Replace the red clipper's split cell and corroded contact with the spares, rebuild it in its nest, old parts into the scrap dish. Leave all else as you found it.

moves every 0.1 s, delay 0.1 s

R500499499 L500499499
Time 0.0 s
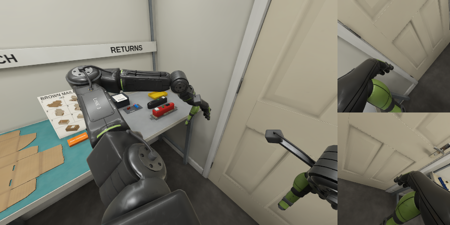C535 R585589283501600500593499538096t515488623i521606624m504606625r487607622l472604602e596536205 L534588362500600501407500462096t515512623i521394624m504394625r487393622l472396602e437535339 E568534

R500497499 L500497499
R500492499e499493501 L500491499e500493500
R500485499e500485501 L500484499e500485500
R500477499e500479501 L500478499e500479500
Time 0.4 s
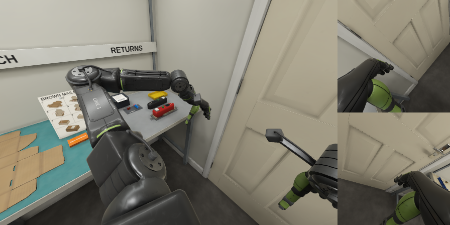C535 R585589283501600500593499538096t515488623i521606624m504606625r487607622l472604602e596537205 L534587362500600501407500462096t515512623i521394624m504394625r487393622l472396602e437536339 E568534

R500473498e499476501 L500473498e500478500
R500474498e499476501 L500473499e500478500
R500476499e499477501 L500475499e500478500
R499478499e499479502 L500478499e500479500
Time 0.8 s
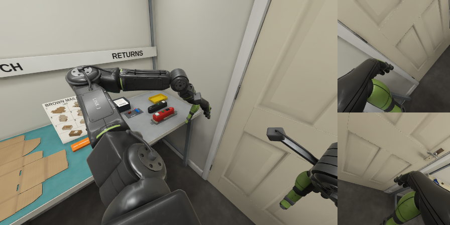C535 R585588283501600500593499538096t515488623i521606624m504606625r487607622l472604602e596535205 L534586362500600501407500462096t515512623i521394624m504394625r487393622l472396602e437535339 E568534

R499479499e499480502 L500479498e500480500
R499480499e500480502 L500479498e500480500
R500479499e500479501 L499479498e500479500
R500478499e500479501 L499478499e500478500
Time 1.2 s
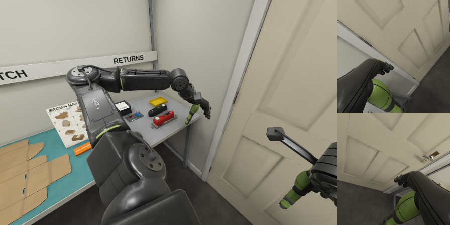C535 R585588283501600500593499538096t515488623i521606624m504606625r487607622l472604602e595536205 L534586361500600501407500462096t515512623i521394624m504394625r487393622l472396602e437536339 E568534

R500477498e500478501 L500477499e500478500
R499480498e500479502 L500479499e500478500
R499486499e500483502 L500486498e500481500
R499493499 L499493498e500490500
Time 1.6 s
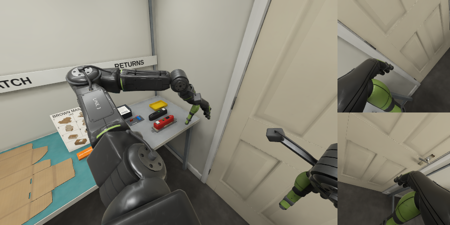C535 R585589283501600500593499538096t515488623i521606624m504606625r487607622l472604602e595537205 L534587362500600501407500462096t515512623i521394624m504394625r487393622l472396602e437536339 E568534

hold
hold
hold
hold
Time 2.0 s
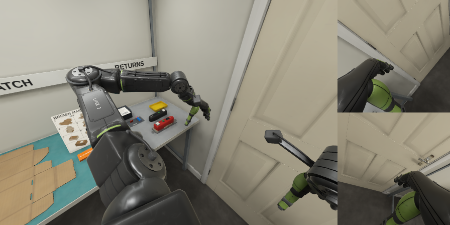C535 R584590283501600500593499538096t515488623i521606624m504606625r487607622l472604602e596536205 L534588361500600501407500462096t515512623i521394624m504394625r487393622l472396602e437535339 E568534

L500498499
B501500503
B502501507
R500499499 B504501513
B506502520
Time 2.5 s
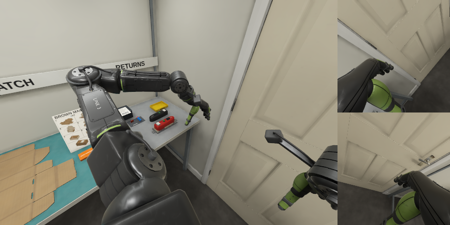C535 R585590283501600500593499538096t515488623i521606624m504606625r487607622l472604602e596536205 L534588362500600501407500462096t515512623i521394624m504394625r487393622l472396602e437535340 E568534

B509502526
B510503531
B512504536
B513505542
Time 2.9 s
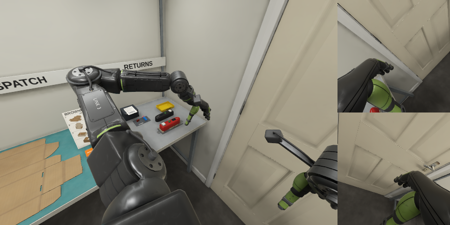C535 R585590284501600500593499538096t515488623i521606624m504606625r487607622l472604602e596536205 L534588362500600501407500462096t515512623i521394624m504394625r487393622l472396602e437535340 E568534

B515505547
B517505552
B518506557
B519507561
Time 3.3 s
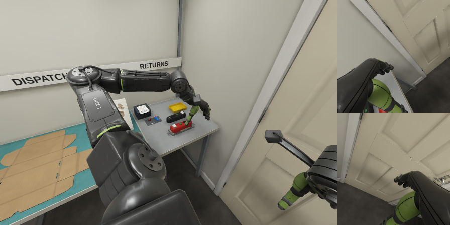C535 R585590284501600500593499538096t515488623i521606624m504606625r487607622l472604602e597536208 L534588362500600501407500462096t515512623i521394624m504394625r487393622l472396602e435535339 E568534

B520507565
B522507569
B523508572
B524509575
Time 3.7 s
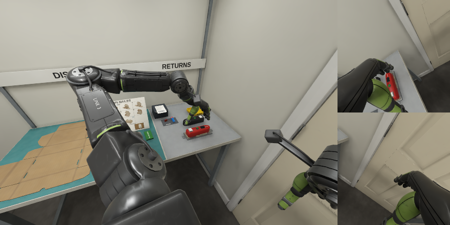C535 R585590284501600500593499538096t515488623i521606624m504606625r487607622l472604602e597536209 L534588362500600501407500462096t515512623i521394624m504394625r487393622l472396602e435535339 E568534

B525509578
B525509581
B526509583
B526509584
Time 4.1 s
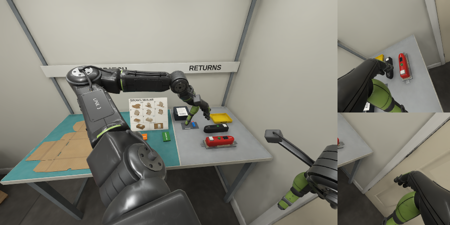C535 R584590284501600500593499538096t515488623i521606624m504606625r487607622l472604602e597536209 L534588362500600501407500462096t515512623i521394624m504394625r487393622l472396602e434535338 E568534

B527510585
B527510586
B527510586
B527510586
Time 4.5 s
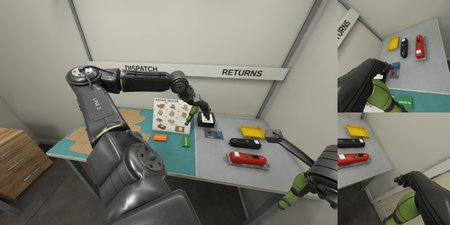C535 R584590284501600500593499538096t515488623i521606624m504606625r487607622l472604602e595536205 L534588362500600501407500462096t515512623i521394624m504394625r487393622l472396602e436535340 E568534

B527510586
B527510586
B526509584
B526509582
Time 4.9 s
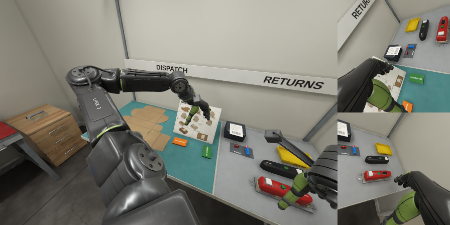C535 R584590284501600500593499538096t515488623i521606624m504606625r487607622l472604602e595536205 L534588362500600501407500462096t515512623i521394624m504394625r487393622l472396602e436535339 E568534

B525509580
B524509578
B523508575
B523508571
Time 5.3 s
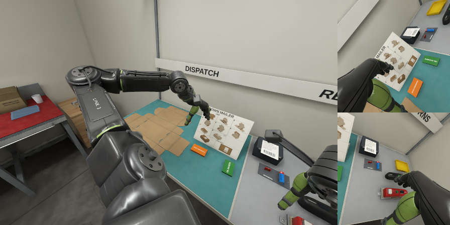C535 R584590283501600500593499538096t515488623i521606624m504606625r487607622l472604602e595536205 L534588362500600501407500462096t515512623i521394624m504394625r487393622l472396602e436535339 E568534

B522508568
B520507564
B519506560
B518506556
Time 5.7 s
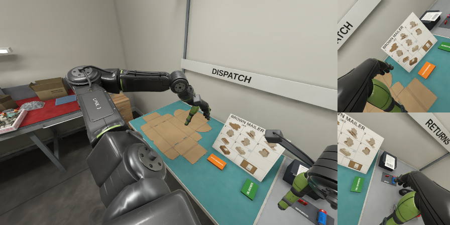C535 R584590283501600500593499538096t515488623i521606624m504606625r487607622l472604602e595536205 L534588362500600501407500462096t515512623i521394624m504394625r487393622l472396602e436535339 E568534

B516506551
B514505546
B513504541
B512503536
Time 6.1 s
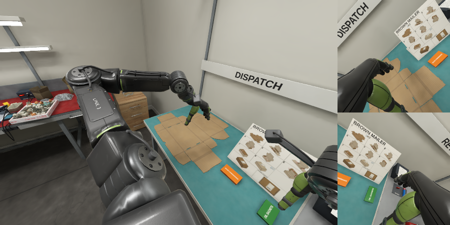C535 R584590283501600500593499538096t515488623i521606624m504606625r487607622l472604602e595536205 L534588361500600501407500462096t515512623i521394624m504394625r487393622l472396602e436535339 E568534

B510503530
B508502524
B506502518
B504501513
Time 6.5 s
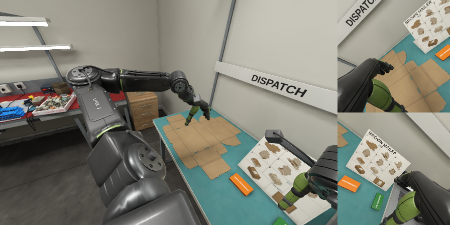C535 R584590283501600500593499538096t515488623i521606624m504606625r487607622l472604602e595536205 L534588361500600501407500462096t515512623i521394624m504394625r487393622l472396602e436535339 E568534

B502501507
hold
hold
hold
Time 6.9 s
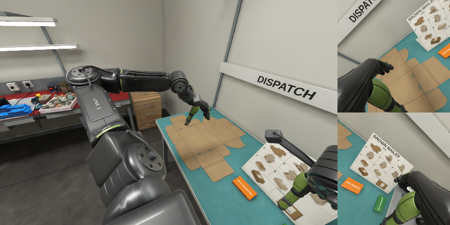C535 R584590283501600500593499538096t515488623i521606624m504606625r487607622l472604602e595536205 L534588361500600501407500462096t515512623i521394624m504394625r487393622l472396602e436535339 E568534

hold
hold
E494501
E478504
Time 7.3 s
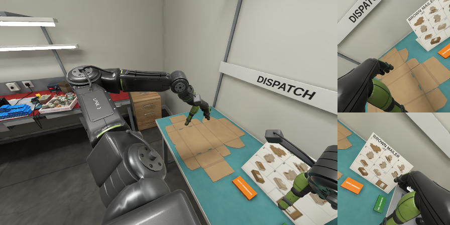C535 R585590283501600500593499538096t515488623i521606624m504606625r487607622l472604602e595536205 L534588362500600501407500462096t515512623i521394624m504394625r487393622l472396602e437535339 E568534

E452508
E423513
E394517
E370521
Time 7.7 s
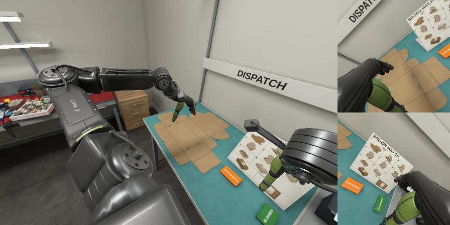C536 R574589297501600500585499552096t515488623i521606624m504606625r487607622l472604602e598535221 L512587366500600501415500448096t515512623i521394624m504394625r487393622l472396602e419535328 E558536

E350524
E337527
E330528
E331528
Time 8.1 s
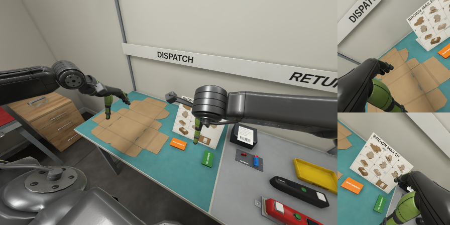C543 R513587330500600501532499595096t515488623i521606624m504606625r487607622l472604602e579533287 L420585342499600500468500405096t515512623i521394624m504394625r487393622l472396602e374532254 E518542

E339526
E354524
E374521
E400517
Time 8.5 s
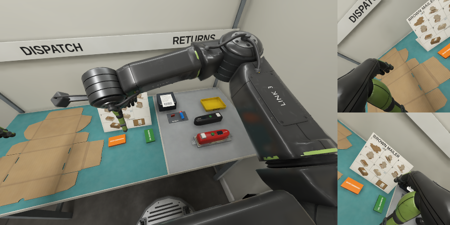C548 R452585320500600501471499596096t515488623i521606624m504606625r487607622l472604602e531531324 L369583277499600500529500404096t515512623i521394624m504394625r487393622l472396602e382530178 E483548

E431511
E461506
hold
hold
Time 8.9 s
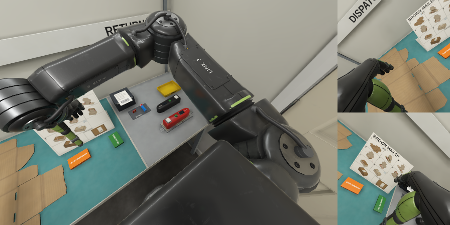C552 R423583298500600501439499579096t515488623i521606624m504606625r487607622l472604602e496530329 L361582229499600500560500420096t515512623i521394624m504394625r487393622l472396602e408529141 E463551

hold
hold
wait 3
R502500498499500500500
R501502495495500501500
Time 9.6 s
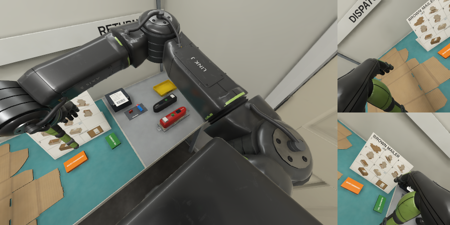C552 R422583297500600501438499578096t515488623i521606624m504606625r487607622l472604602e494529329 L361582226499600500562500422096t515512623i521394624m504394625r487393622l472396602e410529139 E461552

R501505490491501502500
R501508485487502503500e502510505
R501509480483503504500e503512506
R501509476478504504500e504515507
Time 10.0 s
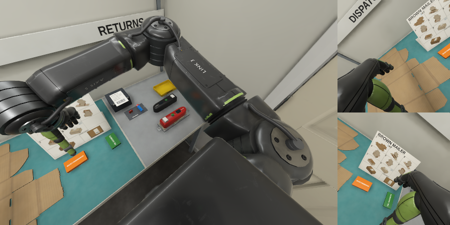C552 R421586291496599486439509579096t515488623i521606624m504606625r487607622l472604602e495533331 L361582226499600500562500422096t515512623i521394624m504394625r487393622l472396602e410529139 E461552

R502508471474505504500e506519509
R503506467470507504500e506524509
R503502464465509503500e508527510
R503496463461511502500e512528511
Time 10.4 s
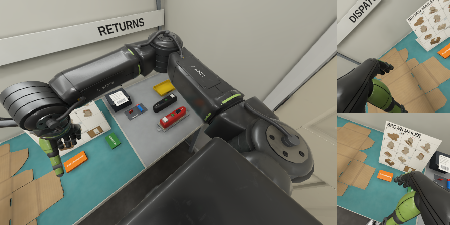C552 R421589277488585448444537574096t515488623i521606624m504606625r487607622l472604602e497541335 L361582226499600500562500422096t515512623i521394624m504394625r487393622l472396602e410529139 E461552

R504490464458513501500e513531510
R505483466455515499500e516535510
R503474472451517497500e519535509
R503470479448518494500e519539506
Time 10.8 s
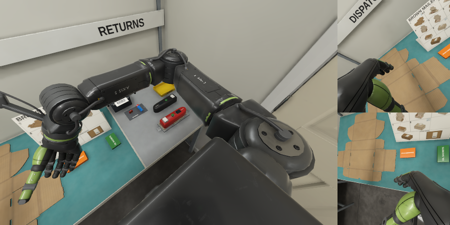C552 R422583260473538412457578546096t515488623i521606624m504606625r487607622l472604602e503554339 L361582226499600500562500422096t515512623i521394624m504394625r487393622l472396602e410529139 E461552

R503463489445519492500e523540505
R503460501443519490500e526540503
R502458515441519488500e529541500
R502462529438519485500e531540497
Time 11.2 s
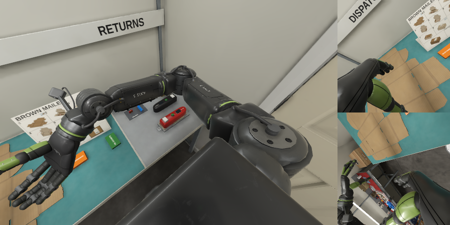C552 R421564257447469421473594481096t515488623i521606624m504606625r487607622l472604602e513570341 L361582226499600500562500422096t515512623i521394624m504394625r487393622l472396602e410529139 E461552

R502468542436518485500
R504472554436517487500
R505471567437517491500
R507470580439518496500
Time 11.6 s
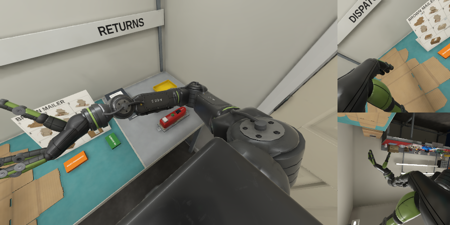C552 R421549279424437488475547415096t515488623i521606624m504606625r487607622l472604602e527586339 L361582226499600500562500422096t515512623i521394624m504394625r487393622l472396602e410529139 E461552

R511478591441521500500e523530485
R516496597443523499500e522530482
R523517598444524497500e523527481
R530536592446524495500e524524481
